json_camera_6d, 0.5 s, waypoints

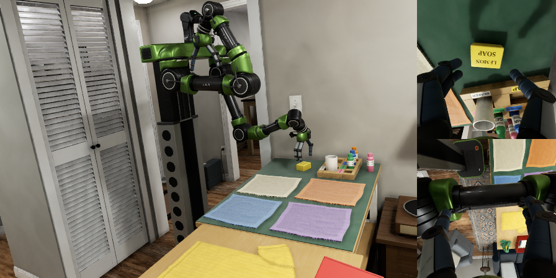R -15 -329 1456, 12 97 22, 84 2 -54, 126, tips 0 -75 146, 12 74 147, -12 74 147. L 530 92 1772, 12 97 21, 77 -23 59, 85, tips 0 51 145, 12 -51 147, -12 -51 147. Base. Camera 1437, -12 -97 -22
{"right": {"position": [-0.015, -0.329, 1.456], "rotation": [0.532, -0.245, 0.811, 0.839, 0.020, -0.544], "gripper": 0.126, "thumb": [0.000, -0.075, 0.146], "index": [0.012, 0.074, 0.147], "middle": [-0.012, 0.074, 0.147]}, "left": {"position": [0.530, 0.092, 1.772], "rotation": [-0.622, -0.089, 0.778, 0.773, -0.228, 0.592], "gripper": 0.085, "thumb": [0.000, 0.051, 0.145], "index": [0.012, -0.051, 0.147], "middle": [-0.012, -0.051, 0.147]}, "base": [0.000, 0.000, 0.000]}

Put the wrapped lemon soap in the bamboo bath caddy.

{"right": {"position": [-0.015, -0.329, 1.456], "rotation": [0.532, -0.246, 0.810, 0.839, 0.019, -0.544], "gripper": 0.126, "thumb": [0.000, -0.075, 0.146], "index": [0.012, 0.074, 0.147], "middle": [-0.012, 0.074, 0.147]}, "left": {"position": [0.523, 0.106, 1.781], "rotation": [-0.628, -0.089, 0.773, 0.768, -0.228, 0.598], "gripper": 0.085, "thumb": [0.000, 0.051, 0.145], "index": [0.012, -0.051, 0.147], "middle": [-0.012, -0.051, 0.147]}, "base": [0.000, 0.000, 0.000]}
